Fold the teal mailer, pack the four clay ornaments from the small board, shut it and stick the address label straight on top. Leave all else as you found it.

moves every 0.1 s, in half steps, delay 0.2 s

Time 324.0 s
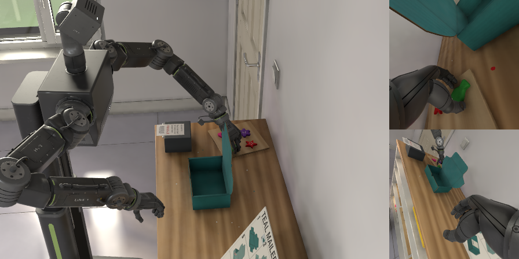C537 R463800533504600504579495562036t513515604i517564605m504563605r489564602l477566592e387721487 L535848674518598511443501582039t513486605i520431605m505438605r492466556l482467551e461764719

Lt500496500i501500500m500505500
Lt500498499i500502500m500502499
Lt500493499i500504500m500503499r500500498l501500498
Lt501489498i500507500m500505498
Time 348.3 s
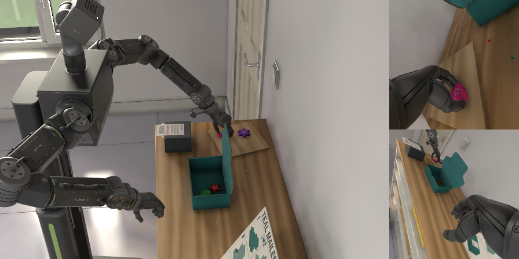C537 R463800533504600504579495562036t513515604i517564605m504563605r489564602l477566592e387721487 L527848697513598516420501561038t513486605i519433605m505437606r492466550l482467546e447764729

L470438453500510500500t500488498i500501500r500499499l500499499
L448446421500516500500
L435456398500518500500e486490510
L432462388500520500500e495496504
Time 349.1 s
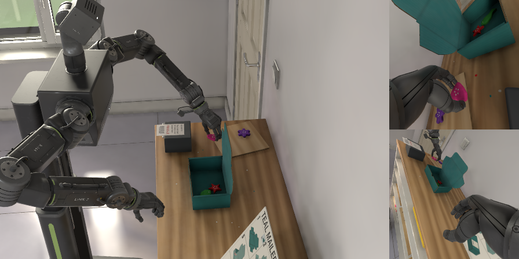C537 R463800533504600504579495562036t513515604i517564605m504563605r489564602l477566592e387721487 L513834673515598515431500572038t513486605i519434605m505437605r492465548l482465543e444761731

L471476369500526500500t501492499i500506500
L473482368500526500500i500507499m500503500
L476490388498522501500t499502502i500503500m500500502r500502509l501502507
L484496432t499502502i501503500m500501502
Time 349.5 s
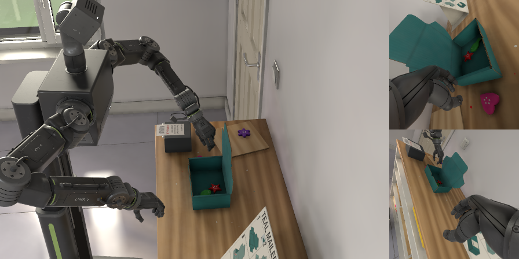C537 R463800534504600503579495562036t513515604i517564605m504563605r489564602l477566592e387721487 L508830650518598512443500582017t513473603i519439605m505448603r492464547l482465543e451768724

Lt499501502i501502501m500502502
L497498497t500497500i500503500m500504500r500500502
L499498502500500500500t500495500i500504500m500505500l500500501
L499498502t500494500i500505500m500505500
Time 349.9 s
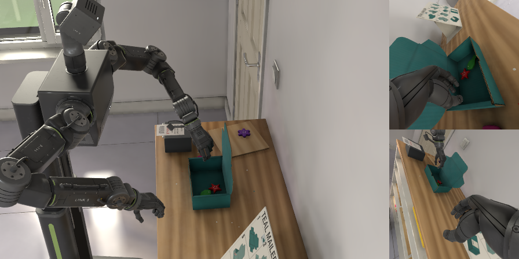C537 R463800533504600504579495562036t513515604i517564605m504563605r489564602l477566592e387721487 L506829638518598511450500586015t513474605i520443605m505449605r492466556l482467549e454771720

Lm500505500
Lt500495500i500504500m500505500
Lt500495500i500505500
L497500505500496500500t500505500i500501500m500493500
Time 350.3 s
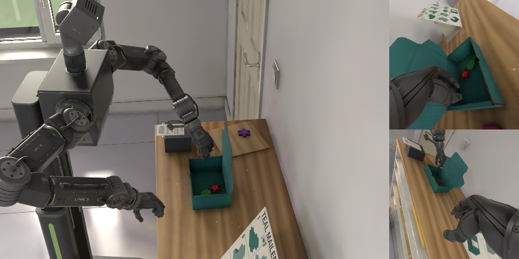C537 R463800533504600504579495562036t513515604i517564605m504563605r489564602l477566592e387721487 L506829639518598511450500586005t513468605i520447605m505455605r492466555l482467550e455771720

L497500518500484500500t500512500i500494500m500486500
L494502531500472500500t500518500i500487500m500482500
L492504538500464500500t500520499i500483500m500481500
L493504540499462498500t500519499i500482500m500481500
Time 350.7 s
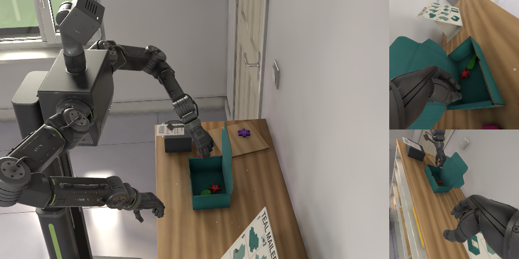C537 R463800533504600504579495562036t513515604i517564605m504563605r489564602l477566592e387721487 L506829640517598512445500584013t513473605i520447605m505448605r492466555l482467550e453772721

L493504540500462500500t500515500i500486500m500485500
L493502541500462500500t500509500
L493504540500460500500
L493506540500460500500m500499500
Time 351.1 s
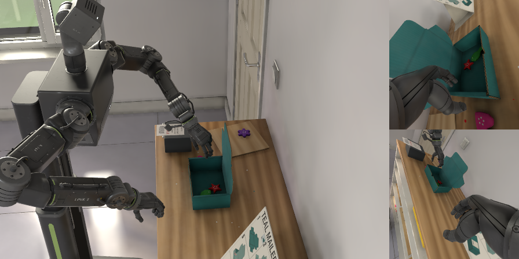C537 R463800533504600504579495562036t513515604i517564605m504563605r489564602l477566592e387721487 L505830647514598515428500569055t513494605i520427605m505427605r492466555l482467550e448773723

L492512538502462499500
L491516540502462499500
L490518538502462499500
L493516535499466498500
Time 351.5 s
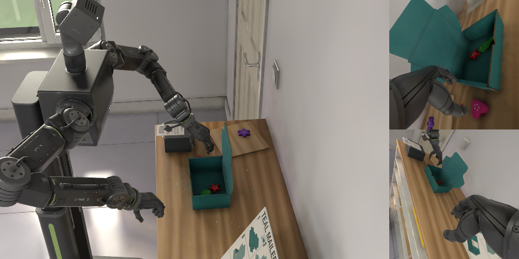C537 R463800533504600504579495562036t513515604i517564605m504563605r489564602l477566592e387721487 L503831654510598518413500550059t513496605i520425605m505425605r492466555l482467550e445774724

L494512523500478500500
hold
hold
hold
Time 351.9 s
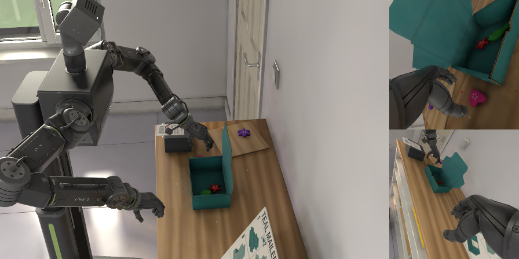C537 R463800533504600504579495562036t513515604i517564605m504563605r489564602l477566592e387721487 L502834659507598519406500534059t513496605i520425605m505425605r492466555l482467550e442775724

L498528501
L498554499
L496572499
L496568499e497526482
